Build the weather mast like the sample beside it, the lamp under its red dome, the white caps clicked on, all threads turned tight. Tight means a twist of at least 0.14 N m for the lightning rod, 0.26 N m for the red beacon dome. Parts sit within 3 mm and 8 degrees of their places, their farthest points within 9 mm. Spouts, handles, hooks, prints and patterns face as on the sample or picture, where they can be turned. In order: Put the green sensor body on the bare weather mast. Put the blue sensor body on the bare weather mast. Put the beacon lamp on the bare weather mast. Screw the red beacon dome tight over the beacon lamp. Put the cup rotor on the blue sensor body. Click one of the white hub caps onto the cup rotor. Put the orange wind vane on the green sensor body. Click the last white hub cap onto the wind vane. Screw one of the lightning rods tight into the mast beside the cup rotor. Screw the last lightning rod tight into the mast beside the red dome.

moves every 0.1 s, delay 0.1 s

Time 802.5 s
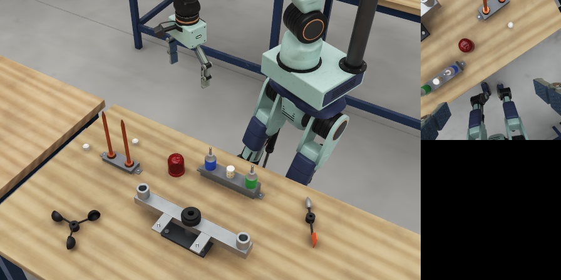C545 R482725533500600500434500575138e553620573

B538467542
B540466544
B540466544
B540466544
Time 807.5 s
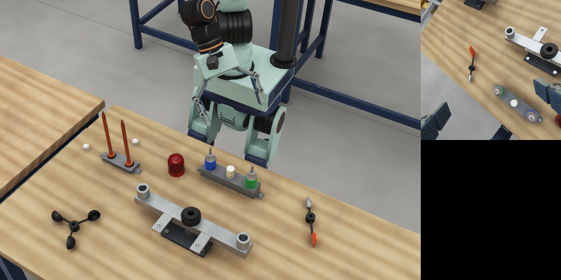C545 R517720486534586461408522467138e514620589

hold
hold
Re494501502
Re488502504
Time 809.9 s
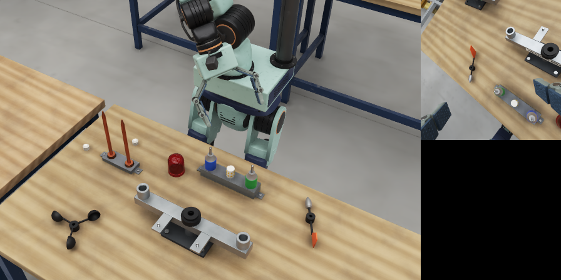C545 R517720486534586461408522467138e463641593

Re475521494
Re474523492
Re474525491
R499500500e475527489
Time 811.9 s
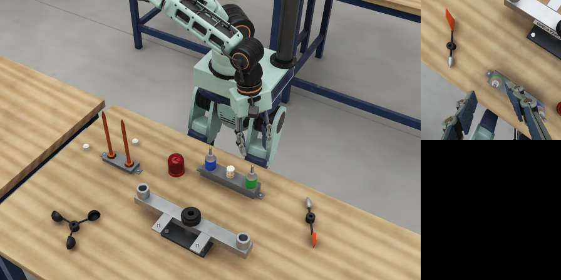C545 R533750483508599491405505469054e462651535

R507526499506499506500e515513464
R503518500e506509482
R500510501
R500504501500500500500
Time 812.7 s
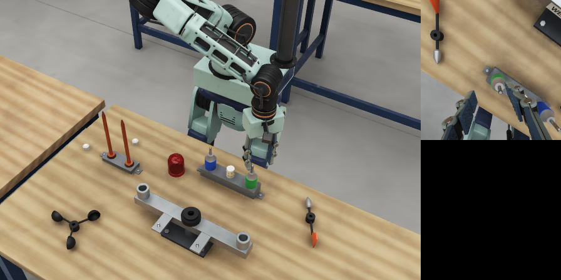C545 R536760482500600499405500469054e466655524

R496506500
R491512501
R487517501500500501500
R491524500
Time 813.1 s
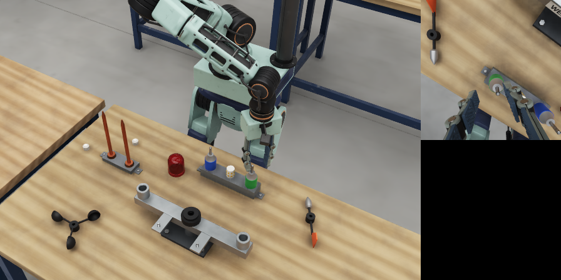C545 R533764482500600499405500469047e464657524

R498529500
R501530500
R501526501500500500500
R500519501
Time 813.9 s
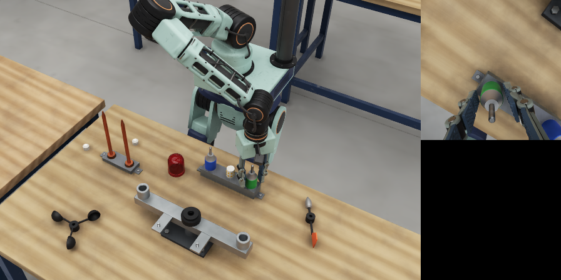C545 R531781482499600499405499469047e466664516

hold
R500500500500500500479
hold
hold
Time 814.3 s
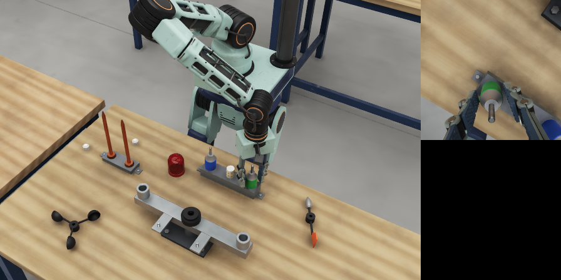C545 R531781482499600499405499469045e466664517

hold
hold
hold
R500499500
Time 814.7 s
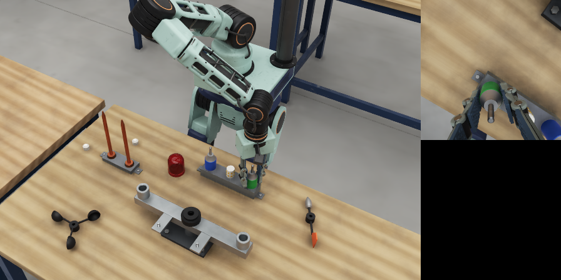C545 R531781482499600499405499469034e466663517

R500493500
R500485500e496496507
R499473500e495490514
R495464499
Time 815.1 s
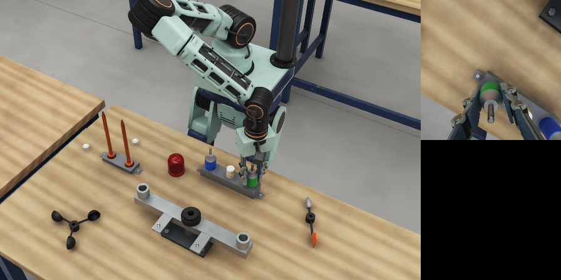C545 R531776483499600499405499469034e464661520

R485460496
R472462493
R461467491
R455472490
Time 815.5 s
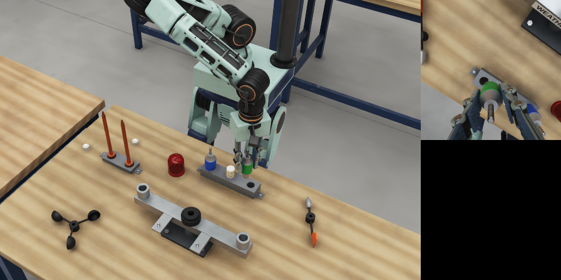C545 R523759481500600499405499469034e458655534

R453477489e481503529
R452481489e483506525
R451484489e486505522
R450485488e488505519
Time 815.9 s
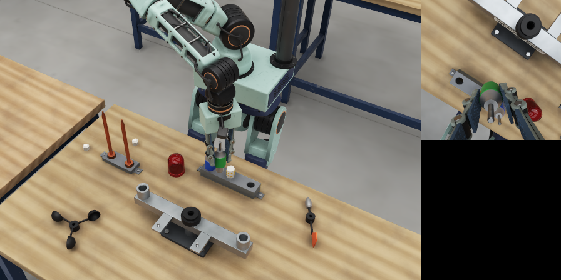C545 R502749476500600500405500469034e451657546

R449488488e489506516
R449490488e491507513
R449493488e492509509
R448496488
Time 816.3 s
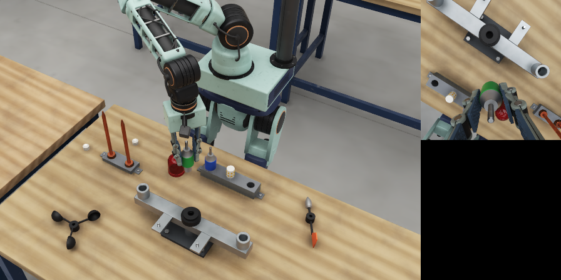C545 R479744471500600500405500469034e446660552

R449502488
R451508489
R463516491
R477521494
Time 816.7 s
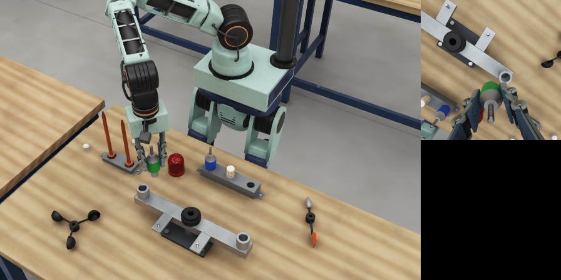C545 R457746467500600500405500469034e442666553

R490519497
R497514499
hold
R501502500
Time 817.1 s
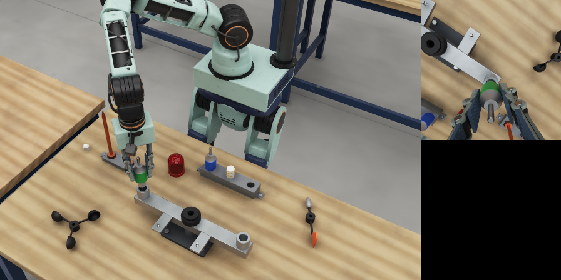C545 R453753466499600500405499469034e441669552

hold
hold
hold
R500502501
R500504501
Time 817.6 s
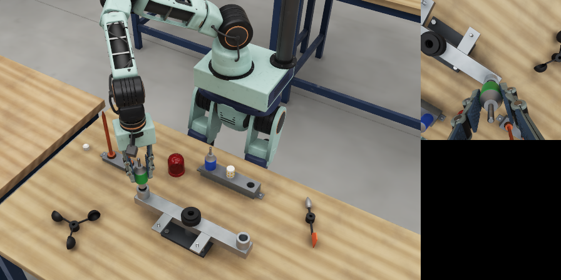C545 R453754466499600499405499469034e441669552

R500505501
R500505501
R500505500
R500505500
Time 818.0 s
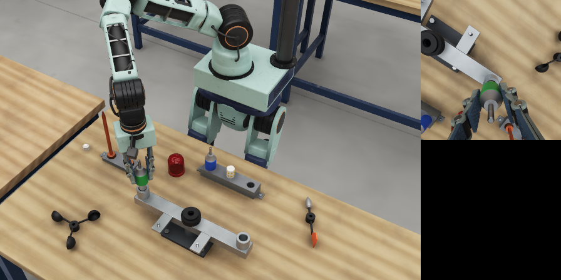C545 R453756466499600499405499469034e441670552

R501505500
R501505500
R501505500
R500505500
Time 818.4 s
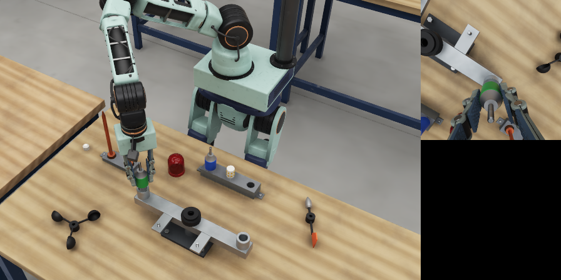C545 R453758466499600499405499469034e440671551

R500506500e497507499
R501506500
R501505500
R501505500
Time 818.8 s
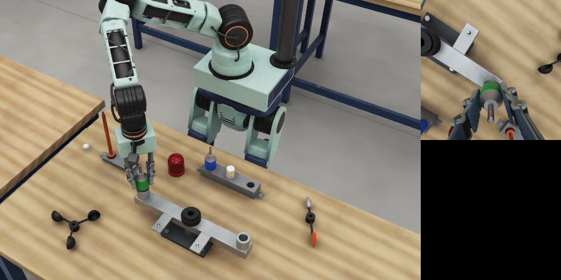C545 R453761466499600499405499469034e439673551

R501506500
R501505500
R501503500
hold
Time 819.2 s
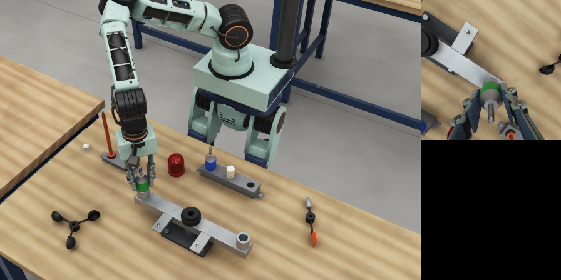C545 R453762466499600499405499469034e439674551

hold
R500500500
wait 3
R500500500500500500519
hold
hold
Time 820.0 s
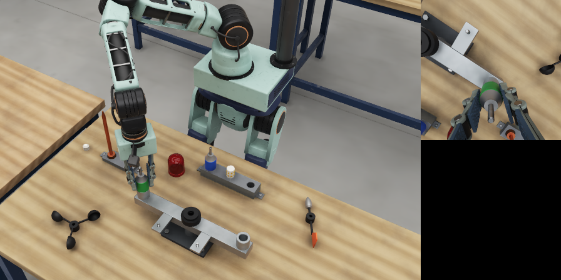C545 R453762466499600499405499469039e439674551

hold
hold
hold
R500498500
R501493500
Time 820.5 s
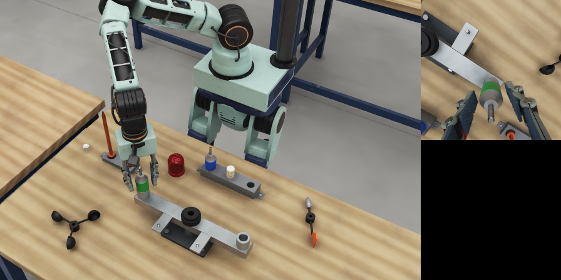C545 R453762466499600499405499469054e439674551

R501483500
R500468500500501500500
R500457500
R500452502501502500500
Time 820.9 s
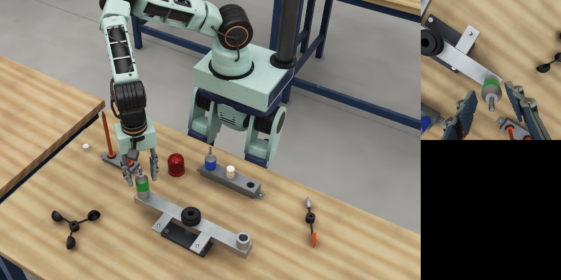C545 R453752466499600499405499470054e442668553

R506455506
R519466514500501500500e508482513
R531479523500502500500e506483519
R539491530e507483521
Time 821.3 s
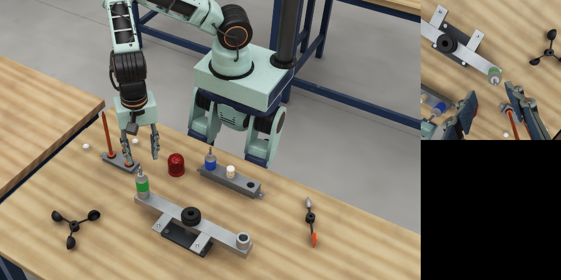C545 R459735470499600499404499472054e446659559

R543500532501502499500e507484521
R543506533501502499500e507487519
R542511532e506490516
R542516532500502499500e506492512
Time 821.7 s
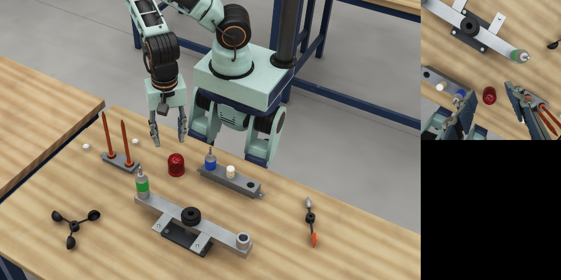C545 R478735484499600499403499475054e449652567

R541520531e505493508
R539524529501501499500e505494502
R535529525501502499500e504496495
R527532519e502499490
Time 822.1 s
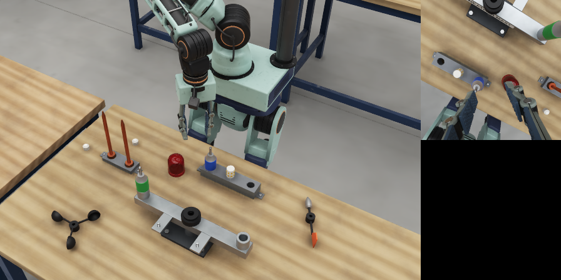C545 R495745497499600500403499477054e452649568

R517531513e500501487
R507523506e499503489
R502514501
R500506500
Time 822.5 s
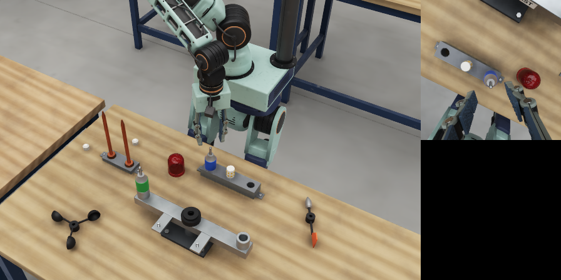C545 R501757501499600500402499478054e452649563

hold
R500500500500501500500
hold
hold
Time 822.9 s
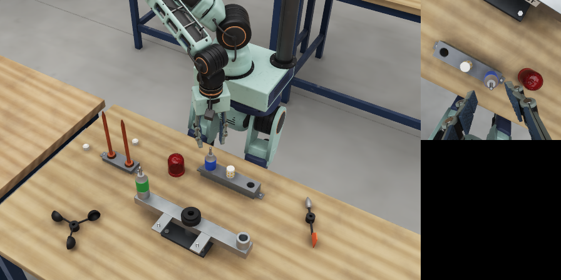C545 R501758501499600500402499479054e452649563

R500505500500500500494
R500513500
R501525500
R501534499e495512478
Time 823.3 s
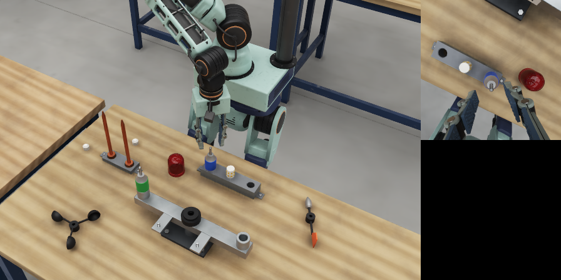C545 R501762501499600500402499479048e452650559

R501538500
R501536500
R501527500
R500516500
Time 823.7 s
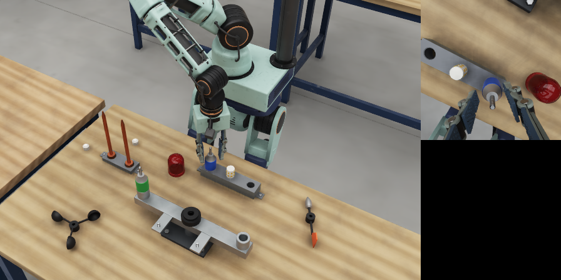C545 R502778501499600500402499479048e450657549

R500507501
R500502500
hold
hold
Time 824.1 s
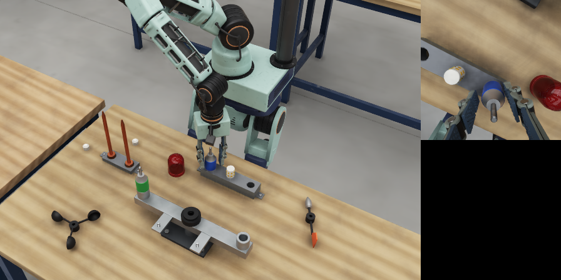C545 R502781501499600500402499479048e450658547

R498499500
R497499500
hold
R499500500
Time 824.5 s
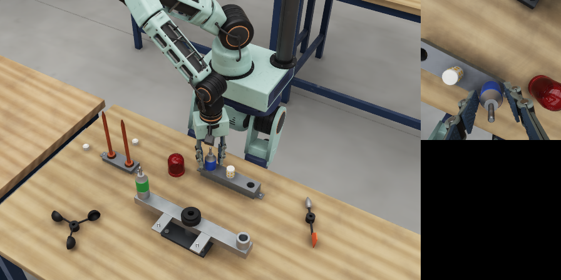C545 R501780501499600500402499479048e449657548

hold
hold
R500500500500500500479
hold
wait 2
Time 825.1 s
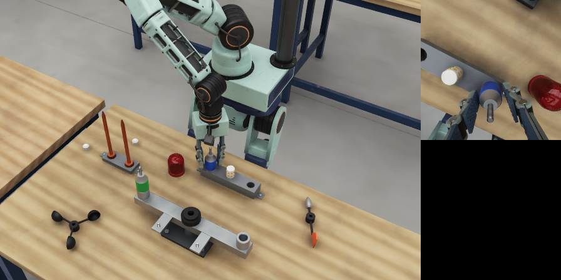C545 R501780501499600500402499479035e449658548

hold
hold
R500499500
R500493500
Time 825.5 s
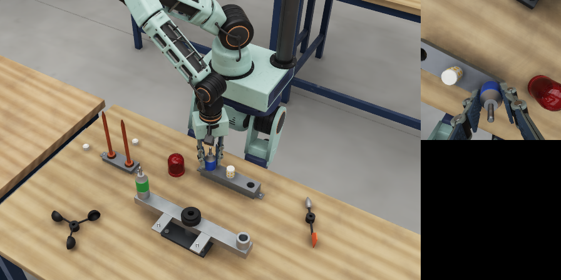C545 R501780501499600500402499479034e449657549

R500485500
R500473499
R500463496
R503460485e504490512
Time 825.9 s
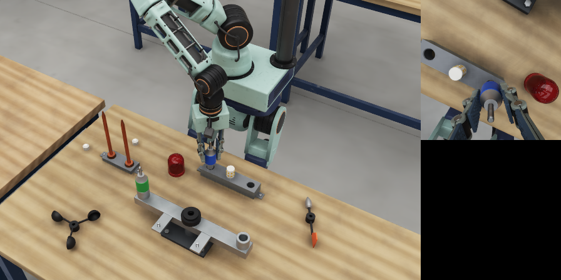C545 R501769501499600500402499479034e452652556

R507462472
R510467462
R513472456
R514477453
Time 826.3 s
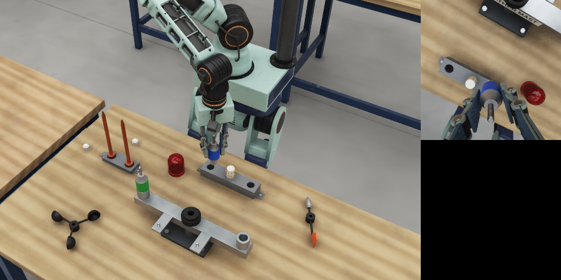C545 R505754485499600500402499479034e455650549

R513480452e511506465
R514483451e511509464
R514485450
R514488450
